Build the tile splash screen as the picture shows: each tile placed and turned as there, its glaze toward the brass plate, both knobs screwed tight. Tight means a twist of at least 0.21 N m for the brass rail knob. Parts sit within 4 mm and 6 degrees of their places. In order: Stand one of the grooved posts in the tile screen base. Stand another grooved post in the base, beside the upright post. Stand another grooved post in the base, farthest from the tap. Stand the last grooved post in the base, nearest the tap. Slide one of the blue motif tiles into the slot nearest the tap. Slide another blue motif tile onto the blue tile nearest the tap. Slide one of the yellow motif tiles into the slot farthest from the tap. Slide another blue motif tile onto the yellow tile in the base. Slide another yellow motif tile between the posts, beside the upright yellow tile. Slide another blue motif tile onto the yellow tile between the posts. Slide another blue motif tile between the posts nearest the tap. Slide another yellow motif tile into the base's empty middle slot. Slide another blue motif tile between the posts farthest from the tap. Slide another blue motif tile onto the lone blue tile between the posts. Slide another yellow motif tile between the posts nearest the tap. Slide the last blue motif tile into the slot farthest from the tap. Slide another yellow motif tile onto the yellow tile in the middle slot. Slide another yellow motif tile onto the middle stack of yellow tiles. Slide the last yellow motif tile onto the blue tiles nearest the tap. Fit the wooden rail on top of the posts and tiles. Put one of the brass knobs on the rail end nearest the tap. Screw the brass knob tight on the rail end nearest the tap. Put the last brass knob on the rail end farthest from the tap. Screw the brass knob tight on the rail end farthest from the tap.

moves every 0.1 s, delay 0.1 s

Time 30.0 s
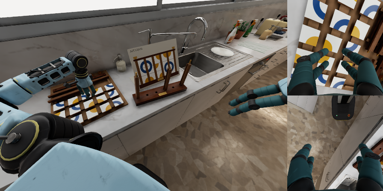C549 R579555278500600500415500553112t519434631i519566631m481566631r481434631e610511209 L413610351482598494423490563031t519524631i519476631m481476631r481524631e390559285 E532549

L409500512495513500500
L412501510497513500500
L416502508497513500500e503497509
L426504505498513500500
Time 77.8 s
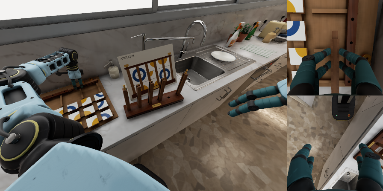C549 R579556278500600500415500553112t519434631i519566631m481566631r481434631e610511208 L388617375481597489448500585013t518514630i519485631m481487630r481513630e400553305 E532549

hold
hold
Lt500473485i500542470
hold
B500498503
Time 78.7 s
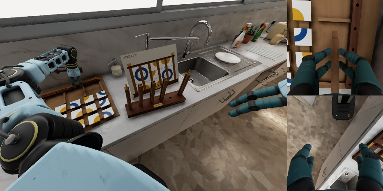C549 R580556277500600500415501553112t519434631i519566631m481566631r481434631e610511206 L389615375481597488448500585013t518514630i519485631m481487630r481513630e401553306 E532549

B503454566
B504449573
B504447576
B505447576
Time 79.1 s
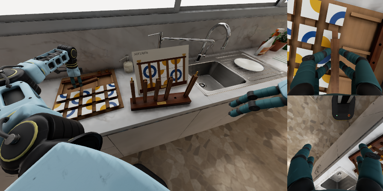C549 R579556278500600500415500553112t519434631i519566631m481566631r481434631e608512207 L388614375481597488448500585013t518514630i519485631m481487630r481513630e400553310 E532549

B505449573
L500499499 B504453567
B503460558
B502468546
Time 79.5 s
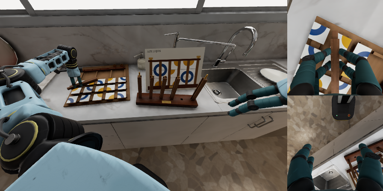C549 R579556278500600500415500553112t519434631i519566631m481566631r481434631e607511208 L388614376480597488448500585013t518514630i519485631m481487630r481513630e400553309 E532549

B501478531
B500489516
hold
hold
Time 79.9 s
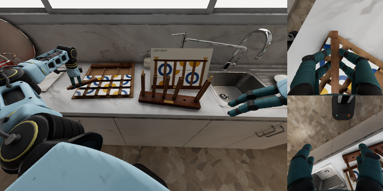C549 R579556278500600500415500553112t519434631i519566631m481566631r481434631e609511209 L387614376480597488448500585013t518514630i519485631m481487630r481513630e399553306 E532549

hold
hold
hold
hold
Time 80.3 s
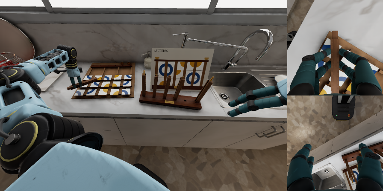C549 R579556278500600500415500553112t519434631i519566631m481566631r481434631e610511208 L388615375481597488448500585013t518514630i519485631m481487630r481513630e400553305 E532549

hold
hold
L510494497502499499500
L523486495504499498500
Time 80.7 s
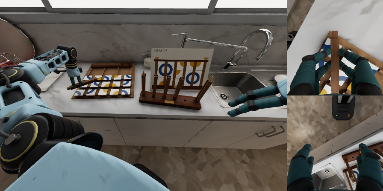C549 R579556278500600500415500553112t519434631i519566631m481566631r481434631e610511208 L388614375481597488448500585013t518514630i519485631m481487630r481513630e400553305 E532549

L538476492506498497500
L548468490506498496500
L558461487507497496500
L566457484508497495500i500542469
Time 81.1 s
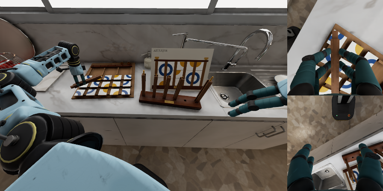C549 R579556278500600500415500553112t519434631i519566631m481566631r481434631e610511208 L399608374483598494446496584013t518514630i519485631m481487630r481513630e397554301 E532549

L572456481509497494500
L576457478510497494500
L578460475510497493500
L579463472510496493500
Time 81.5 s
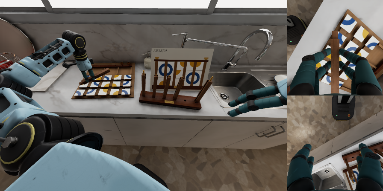C549 R579556278500600500415500553112t519434631i519566631m481566631r481434631e610511208 L422594368488599504443490582013t518514630i519485631m481487630r481513630e395555298 E532549

L580466471510496492500
L582470470511496491500
L583474469512496490500
L584478467512495490500
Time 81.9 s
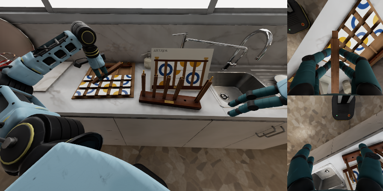C549 R579556278500600500415500553112t519434631i519566631m481566631r481434631e610511209 L447584360495599516439484577013t518514630i519485631m481487630r481513630e396553300 E532549

L584481466513495489500
L585485466513495489500
L585490466514494488500e529475530
L586494467515494487500
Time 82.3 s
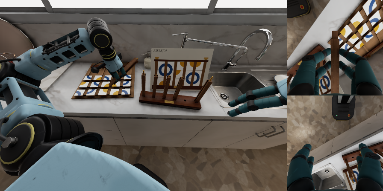C549 R579556278500600500415500553112t519434631i519566631m481566631r481434631e610511209 L473578351504595531433480571013t518514630i519485631m481487630r481513630e401549307 E532549

L586498468516493487500
L586502468517493486500
L587508469517493485500
L587512471518493484500
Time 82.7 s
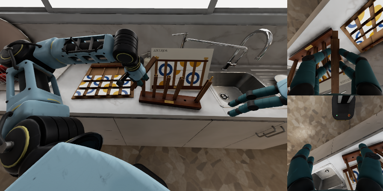C549 R579556278500600500415500553112t519434631i519566631m481566631r481434631e610511209 L500577342512587548424476561013t518514630i519485631m481487630r481513630e415539319 E532549

L588517473518492484500e596478529
L588521477519492483500
L587526481520491483500
L586531487522490482500
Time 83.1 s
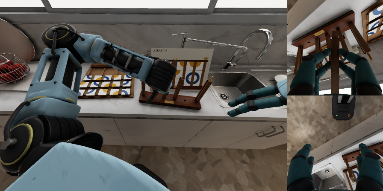C549 R579556278500600500415500553112t519434631i519566631m481566631r481434631e609511208 L523582336518575564416478550013t518514630i519485631m481487630r481513630e443532329 E532549

L583536494523489481500
L580541502523489480500
L573544512523489480500
L565544521522490481500e572544469
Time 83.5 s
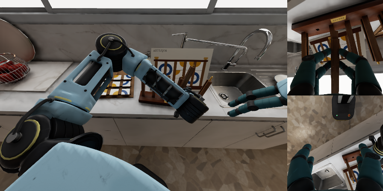C549 R579556278500600500415500553112t519434631i519566631m481566631r481434631e609511208 L550592335520554582407483534013t518514630i519485631m481487630r481513630e477537327 E532549

L551540527520491484500
L538534529517493487500
L524527527513495490500
L514521522509497492500
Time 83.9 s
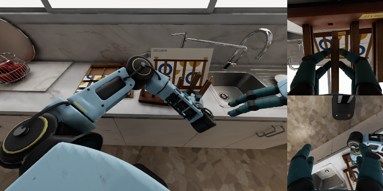C549 R579556278500600500415500553112t519434631i519566631m481566631r481434631e609511208 L569605344517529594402495519013t518514630i519485631m481487630r481513630e496551318 E532549

L506513514
hold
L500502503501500499500
L499500501i500542468m500537474r500465477
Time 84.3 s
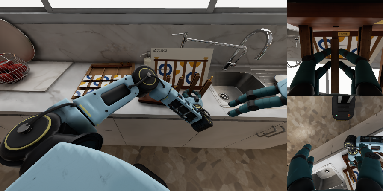C549 R579556278500600500415500553112t519434631i519566631m481566631r481434631e609511208 L572610349516523596401499517013t518514630i519485631m481487630r481513630e500557314 E532549

hold
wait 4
L497500500
L496500500
hold
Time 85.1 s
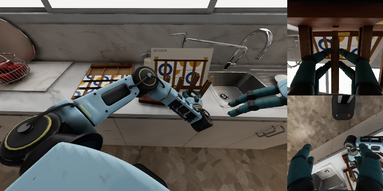C549 R579556278500600500415500553112t519434631i519566631m481566631r481434631e609511208 L572610349516523596401499517013t518514630i519485631m481487630r481513630e500557314 E532549

hold
L498499500
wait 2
L499500499
L499501499
L500503498
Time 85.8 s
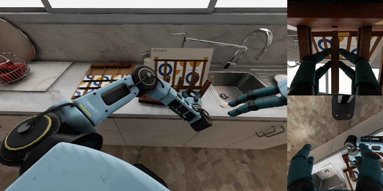C549 R579556278500600500415500553112t519434631i519566631m481566631r481434631e609511208 L572610349516523596401499517013t518514630i519485631m481487630r481513630e500557315 E532549

L499504499
L499504499
L499505500
L499505500
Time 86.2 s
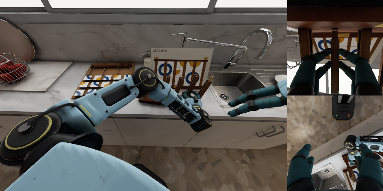C549 R579556278500600500415500553112t519434631i519566631m481566631r481434631e609511208 L572611349516523596401499517013t518514630i519485631m481487630r481513630e500558314 E532549

L499506500
L498506499
L498506499
L498507499
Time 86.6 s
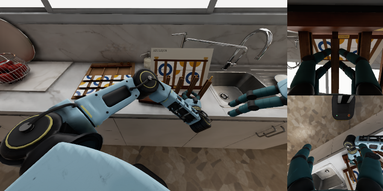C549 R579556278500600500415500553112t519434631i519566631m481566631r481434631e609511208 L572613349516523596401499516013t518514630i519485631m481487630r481513630e501560314 E532549

L499507500
L499507500
L499506499
L498506499
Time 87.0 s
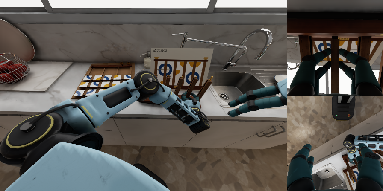C549 R579556278500600500415500553112t519434631i519566631m481566631r481434631e609511208 L572616349516523596401499516013t518515630i519485631m481487630r481513630e501561313 E532549

L498505499
L498504500
hold
L498502500500500500500
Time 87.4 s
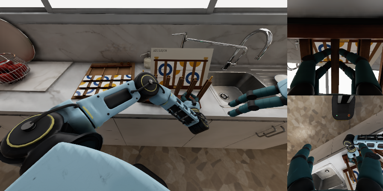C549 R579556278500600500415500553112t519434631i519566631m481566631r481434631e609511208 L572617349516522596401499517013t518515630i519485631m481487630r481513630e501563313 E532549

hold
hold
L499500500
hold
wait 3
